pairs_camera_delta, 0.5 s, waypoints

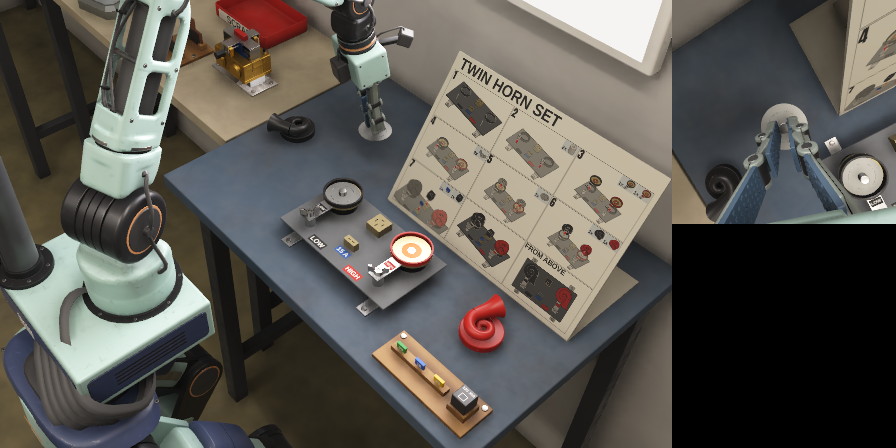R 70 -192 1491, 18 61 77, 43 65 -62, 12. Base. Camera 1056, 1 -69 -72

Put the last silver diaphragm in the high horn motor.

position x=+21 y=+131 z=-125 rotation rx=-0.6 ry=-0.1 rz=+0.3 grip=-12 | base forward=+0 left=+0 turn_left=+0.0
